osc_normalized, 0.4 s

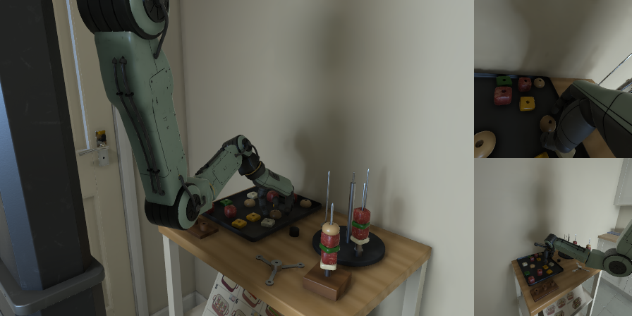R 610 129 28, 12 13 -99, 72 -69 0, 29, tips 20 23 149, 20 90 150, 8 52 90, -13 48 80. Base. Camera -253 -614 584, 65 69 -32, 73 -69 -1

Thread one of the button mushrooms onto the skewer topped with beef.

[-0.001, -0.001, -0.038, 0.000, 0.000, 0.000, 0.56, 0.000, 0.025, 0.000, 0.000, -0.020, 0.000, 0.000, 0.000, 0.000, 0.000, 0.000, 0.000, 0.000, 0.000, 0.000]
